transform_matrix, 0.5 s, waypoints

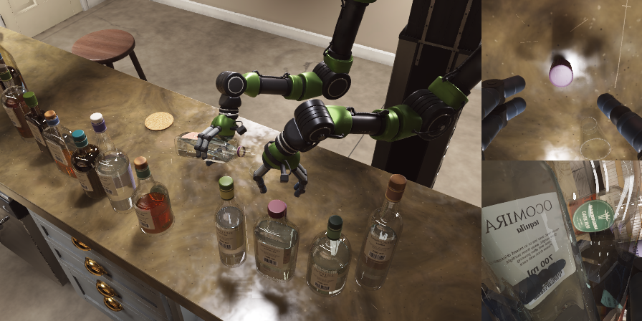R 584 -443 65, 93 4 -36, 36 -23 91, 24, tips 0 -20 141, 12 20 142, -12 21 142. L 609 -180 107, 1 0 -100, 50 -87 0, 69, tips 0 43 145, 12 -43 146, -12 -42 146. Camera 1288 189 959, -58 -42 -70, -55 83 -4
right matrix: 0.044 0.356 0.933 0.584 0.972 -0.231 0.043 -0.443 0.231 0.905 -0.357 0.065; gripper: 0.024; thumb: 0.000 -0.020 0.141; index: 0.012 0.020 0.142; middle: -0.012 0.021 0.142
left matrix: 0.867 0.498 0.005 0.609 0.497 -0.867 0.004 -0.180 0.007 -0.001 -1.000 0.107; gripper: 0.069; thumb: 0.000 0.043 0.145; index: 0.012 -0.043 0.146; middle: -0.012 -0.042 0.146

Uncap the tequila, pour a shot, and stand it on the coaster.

right matrix: 0.056 0.368 0.928 0.583 0.981 -0.195 0.019 -0.442 0.188 0.909 -0.372 0.064; gripper: 0.008; thumb: 0.000 0.001 0.134; index: 0.012 0.003 0.137; middle: -0.012 0.003 0.137
left matrix: 0.867 0.498 0.006 0.609 0.497 -0.867 0.004 -0.179 0.007 -0.001 -1.000 0.107; middle: -0.012 -0.043 0.146
